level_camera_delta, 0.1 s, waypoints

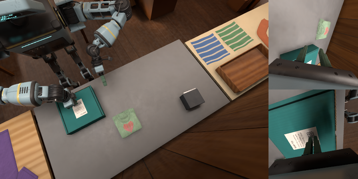R -368 860 212, 8 100 0, -46 4 89, 5. L -171 794 329, 25 71 -66, 26 -71 -66, 40. Base. Camera 956, 2 94 34, 100 -2 0

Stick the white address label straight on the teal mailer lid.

R493482496499500500512 L500500501 B500499500
